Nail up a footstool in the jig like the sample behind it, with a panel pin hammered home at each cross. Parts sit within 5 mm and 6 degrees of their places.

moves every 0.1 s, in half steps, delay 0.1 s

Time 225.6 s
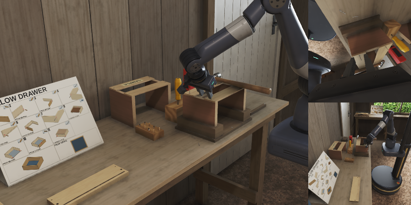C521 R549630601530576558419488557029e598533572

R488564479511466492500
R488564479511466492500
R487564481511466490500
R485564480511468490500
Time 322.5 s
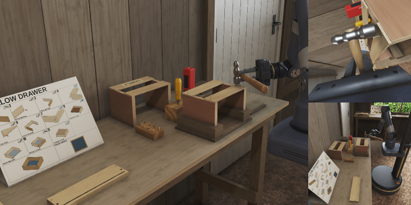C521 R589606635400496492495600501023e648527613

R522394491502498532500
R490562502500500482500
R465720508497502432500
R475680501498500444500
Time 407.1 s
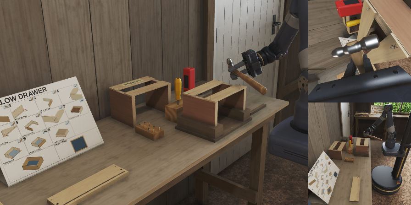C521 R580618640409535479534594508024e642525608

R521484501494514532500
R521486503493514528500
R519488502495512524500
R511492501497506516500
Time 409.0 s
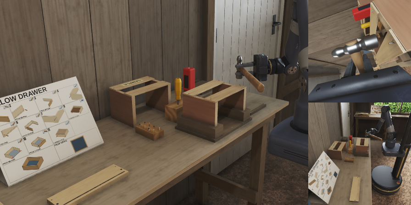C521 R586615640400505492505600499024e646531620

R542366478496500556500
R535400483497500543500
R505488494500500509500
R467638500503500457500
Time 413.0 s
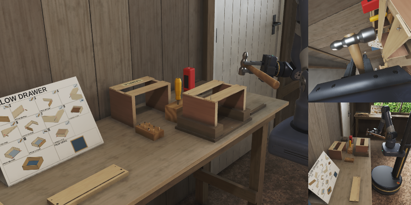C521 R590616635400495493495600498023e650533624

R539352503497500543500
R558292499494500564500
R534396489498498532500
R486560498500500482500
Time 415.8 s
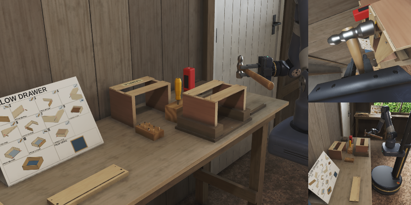C521 R591616641400501492501600499023e649533624

R491498509503494499500
R480498519503486499500
R470496530501480498500
R464494538500476500500
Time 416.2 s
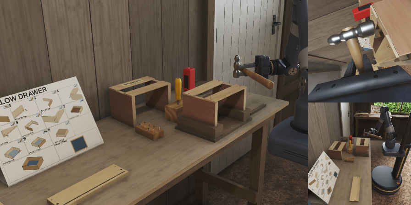C521 R588616644401502484502600500023e647534625

R460496543502474501500
R458496546503472499500
R462496544503474499500
R466496539502476501500
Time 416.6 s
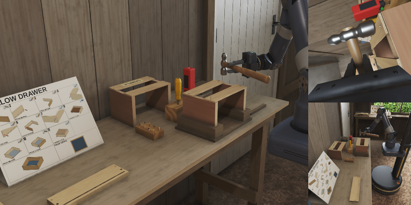C521 R578615653407503464503600500023e640539632

R473496529502482501500
R481496522502488501500
R491496509
hold
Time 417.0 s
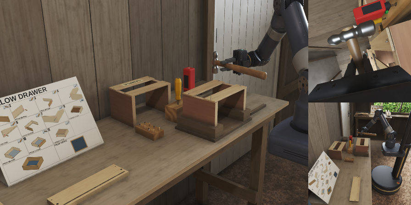C521 R573615659412503452503600501023e635545638

hold
hold
hold
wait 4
R528424473486498529500
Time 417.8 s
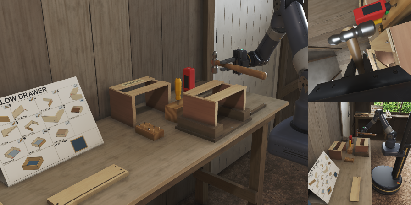C521 R573615659412503453503600501023e635545638

R550362451473498552500
R540396462482500538500
R512486484496500509500
R477640487520500463500
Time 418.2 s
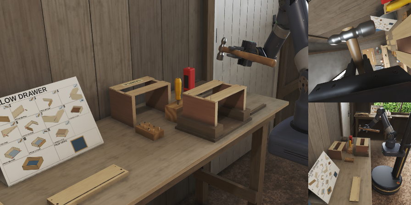C521 R580597653415476454479597489023e638540633

R460744481537500431500
R490572493512498479500
R529326514474500545500
R539296512468500553500
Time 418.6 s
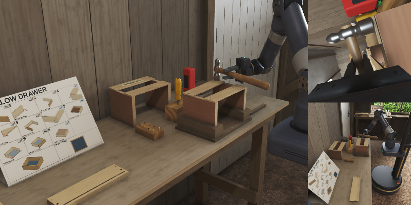C521 R576616652412495452496600498023e635546639

R522416500490500522500
R486596491513500473500
R461742479536500433500
R483618490518500467500
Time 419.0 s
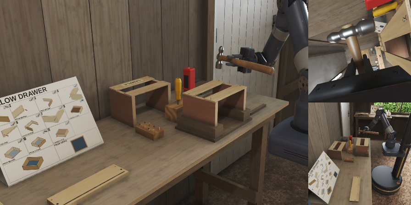C521 R577615651412495453496600497023e637543636

R523354511480500537500
R539282516469500556500
R528384502485500531500
R493558492508500484500
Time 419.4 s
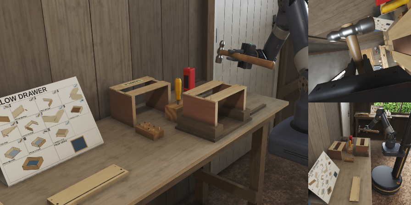C521 R580598652415477453480597489023e638541634

R462726482534500437500
R476662486526500455500
R517402506487500527500
R538282518465500554500
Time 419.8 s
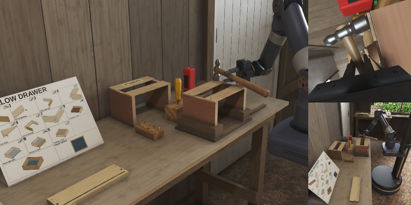C521 R576622650412502452501600502024e635547639

R532354506480498537500
R501520494503500495500
R469686485527502448500
R468704483531500444500
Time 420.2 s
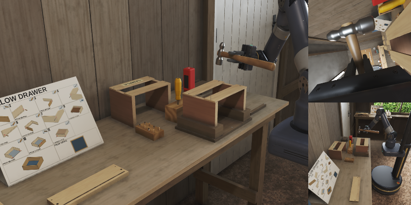C521 R579608651413488453490599494023e638541634

R504478500499498506500
R527310522471500546500
R505402546488500516500
R468558558514500471500
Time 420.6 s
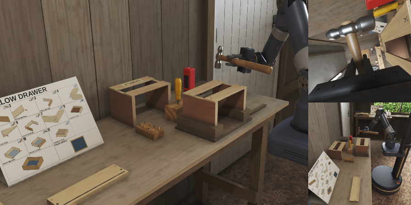C521 R578604653413484453486599493023e637543636

R470576541514500471500
R490522513507500490500
hold
hold
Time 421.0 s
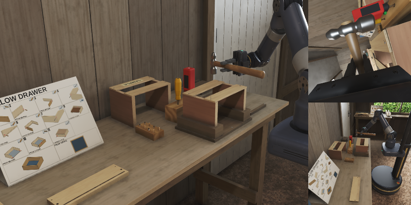C521 R573616660412503452503600500023e635546639

hold
hold
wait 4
R531422464488500530500
R557362436475500552500
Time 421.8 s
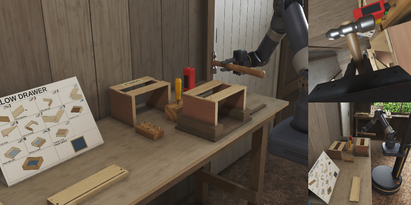C521 R573616660412502452502600501023e635546639

R546398453482500538500
R513486482496498509500
R477634487519500465500
R460746481537500431500
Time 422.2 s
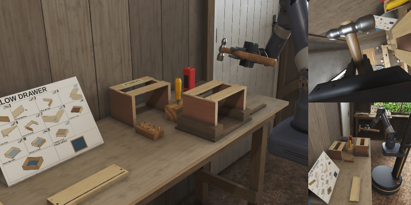C521 R581599651415477453479597489023e639541634

R488592492515498474500
R525344512480500542500
R538284514469500556500
R525386503486500529500
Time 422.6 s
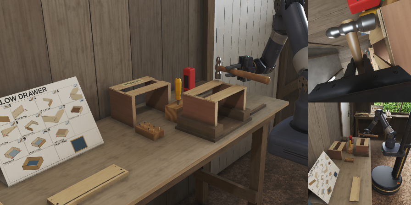C521 R578611651413489452490599495023e637544637

R494556495508500484500
R466714484531502439500
R474674485528500451500
R513434502494500517500
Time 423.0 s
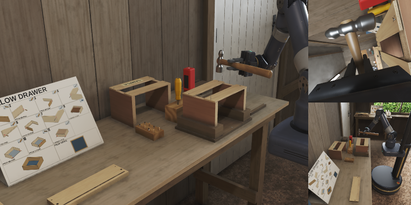C521 R578620650412499453499600499023e637545638

R526308525470500545500
R494424550493498510500
R458572560517498468500
R465578541514500471500
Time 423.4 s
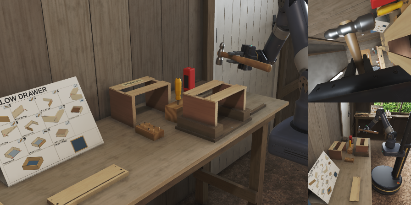C521 R578606655413488452489599495023e637543636

R490522513
R500496500503502499500
hold
hold
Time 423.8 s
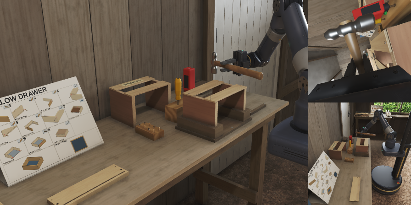C521 R573616660412502452502600501023e635546639

hold
R496496476502498501500
R489494453502496501500
R482492431502494501500
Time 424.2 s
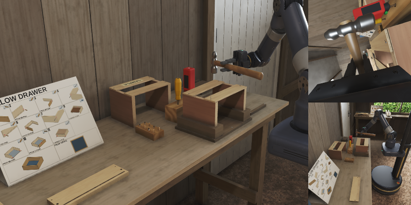C521 R573616658413503452502600501023e635545638

R477492418502492501500
R476492411500490500500
R477492409500490500500
R475492408502492501500
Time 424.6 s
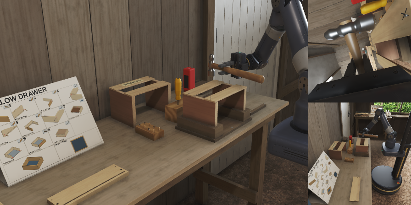C521 R568615642415503447502600501023e631540631

R475490408502492501500
R477492409502490501500
R477492409502490501500
R477492414500492500500
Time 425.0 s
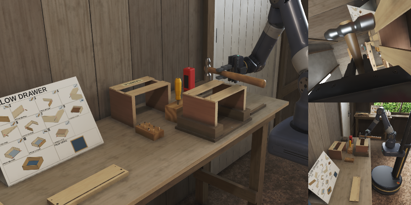C521 R562614621419503441502600502023e626535623

R480492417500492500500
R483492434502494501500
R487494452502496501500
R496496476
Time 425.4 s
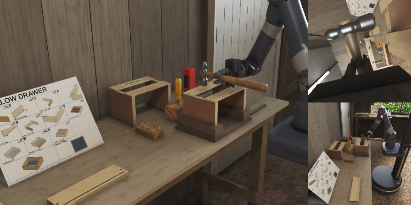C521 R557612604422503437503600502023e621532614

hold
hold
hold
hold
hold
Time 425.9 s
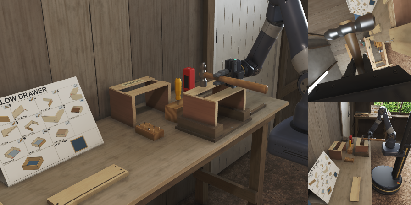C521 R557612601423504436503600502023e621531613

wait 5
R502498501
hold
hold
hold
R539426470481498526500
R570366445465498545500
R555400460475500535500
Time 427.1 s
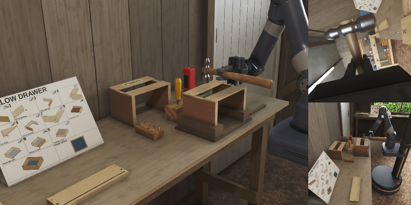C521 R562602597424488436491599492023e622530611

R517486484494500508500
R476638484527500466500
R462742473551500440500
R491574491516500481500
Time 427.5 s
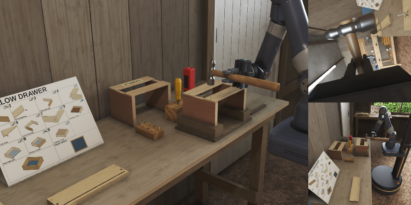C521 R562621590423505436503600504026e616535616

R529326523466500539500
R542298520460498547500
R522416504483500521500
R484598488518502475500
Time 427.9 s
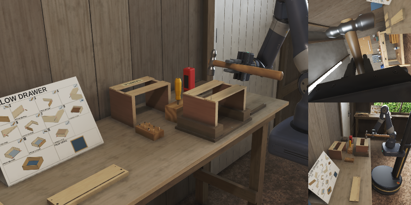C521 R567595593425477438482597486023e625528608

R460742472549500439500
R484620488525498470500
R525360518475500535500
R540286523459500549500
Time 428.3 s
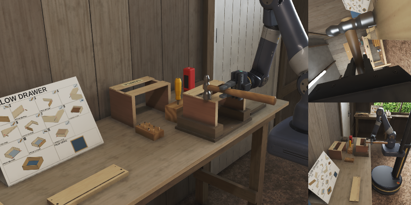C521 R562617591423500436501600499024e616535617

R527388508479500530500
R490562493510500487500
R463726476545500446500
R477662483534500461500
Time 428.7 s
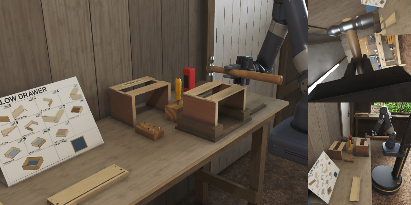C521 R564609591423492437494600494024e624529610

R517404510483500523500
R539282525458500551500
R532358513476498537500
R497526496505500498500
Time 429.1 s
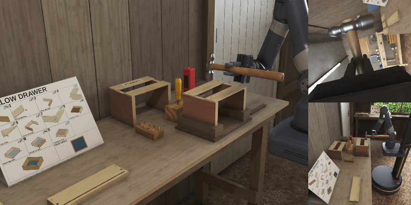C521 R567596593425479438484598486024e625529609

R466696479538502454500
R470698479540500453500
R509464504496498509500
R526310534465500541500
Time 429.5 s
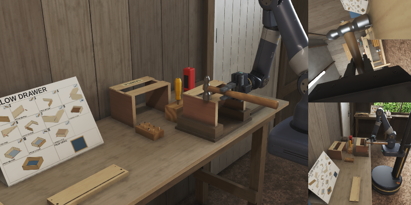C521 R562622590423504436503600503024e615536618

R487422556495500511500
R444570562523500475500
R455576543519500478500
R486526515
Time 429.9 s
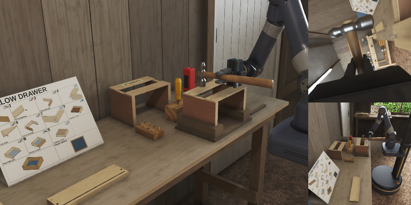C521 R557612601423501436502600500023e621532613

hold
hold
hold
R558422476480500528500
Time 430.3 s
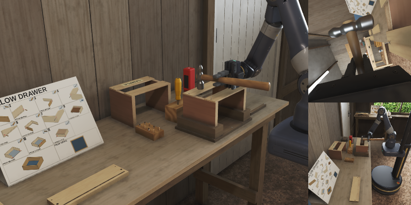C521 R557614602423503436503600502023e620533614

R606360458463500549500
R583396469475500539500
R525484485495498511500
R471630477525500470500
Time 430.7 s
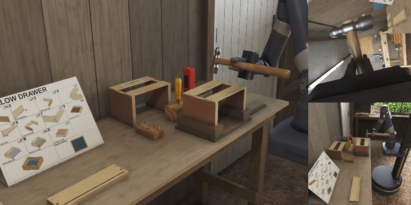C521 R572595596425475438480597485023e628528611

R449740463549500439500
R483594485520498476500
R533348524472500535500
R552292529460500547500
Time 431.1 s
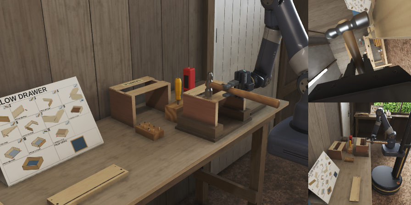C521 R566616593423496436496600498024e618536620

R532396511481498526500
R486560491510500487500
R453714469543502447500
R466676473537500455500
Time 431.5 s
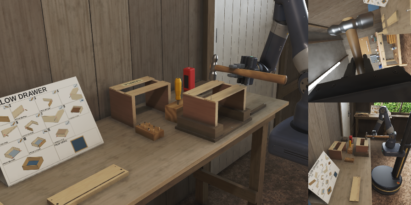C521 R569609594423488437491599493024e625531614

R514438509490498515500
R546292533458500546500
R541342522469500536500
R505488498496500503500
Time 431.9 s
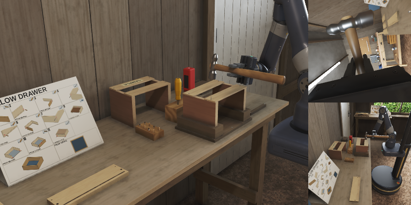C521 R571597595425477438481597487024e625530614

R466654477530500461500
R455726465546500444500
R493544492511500490500
R534324532468500540500
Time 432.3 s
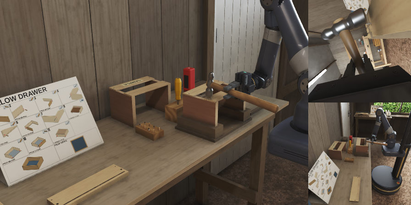C521 R565625591423505436502600505025e617537620

R509360551476498526500
R444536558516498481500
R432588545524500472500
R471538519512502488500
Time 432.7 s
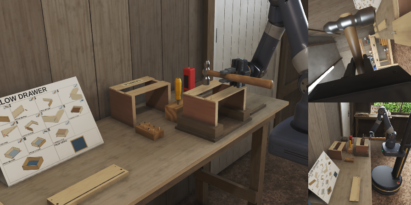C521 R561612602424497436498600498024e622533616

hold
hold
hold
hold
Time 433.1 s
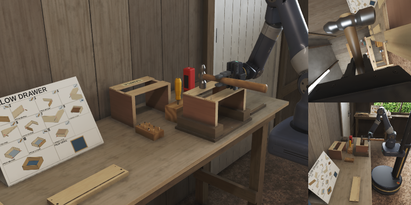C521 R559614603423501436501600501024e620534617

R546422453485500526500
R584362416471500546500
R567394434478500536500
R518484475496498509500
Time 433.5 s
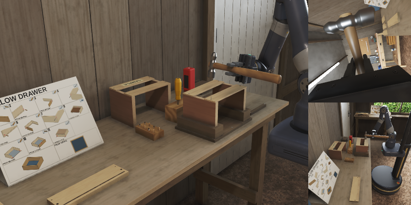C521 R571596591425477439480597488024e627528609

R474638481526500468500
R457740469550500442500
R489570490515498483500
R533324524467500542500
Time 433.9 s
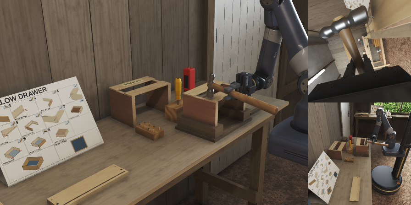C521 R565625587423506436502600507027e616536618

R545302526462500546500
R526418506486498520500
R483598485518500475500
R454742467548502441500
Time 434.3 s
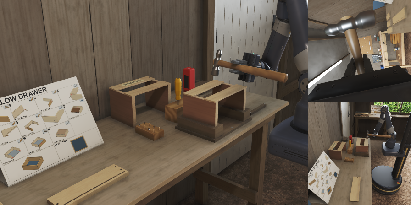C521 R569605590423486437487599494024e623531613

R479618483524500472500
R527356522475500535500
R545288530457498548500
R532384511480498533500
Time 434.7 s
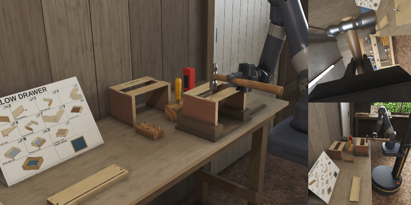C521 R569603590424484437486599492024e622532614

R489562490510500487500
R456724470544502445500
R473660478534500461500
R519404511484500524500
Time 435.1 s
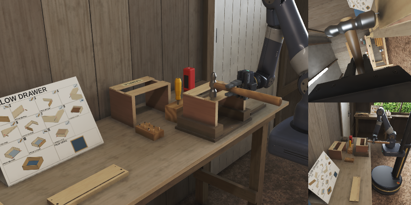C521 R566624586423505436500600507025e616537619

R518318551467500537500
R460464576501498498500
R419578577523500471500
R446564543516500481500
